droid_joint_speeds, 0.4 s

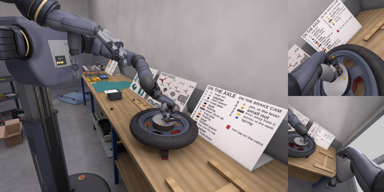R joints 86 79 -63 126 91 -59 15, 469 -241 459, 21 15 -97, 79 55 26, 96, tips 15 -11 124, 21 103 125, 4 105 126, -13 105 122, -28 103 103. L joints 67 31 -89 95 31 -88 102, 587 159 147, 3 3 -100, -84 -54 -4, 0, tips 18 -35 124, 16 -57 125, 7 -45 63, -10 -43 56, -22 -42 51. Torso joints 808. Base. Camera 694 -568 523, -29 89 -34, 95 32 2

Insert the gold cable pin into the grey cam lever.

[0.01, -0.01, 0.00, -0.01, 0.01, -0.01, 0.00, 0.00, 0.000, 0.000, 0.000, 0.000, 0.000, 0.000, 0.000, 0.000, 0.000, 0.000, 0.000, 0.000, 0.000, 0.000, 0.000, 0.07, 0.10, -0.10, 0.08, 0.00, 0.22, -0.16, 0.99, -0.003, 0.000, 0.000, 0.000, 0.000, 0.000, 0.000, 0.000, 0.000, 0.000, 0.000, 0.000, 0.000, 0.000, 0.000, -0.004, 0.000, 0.000, 0.000]
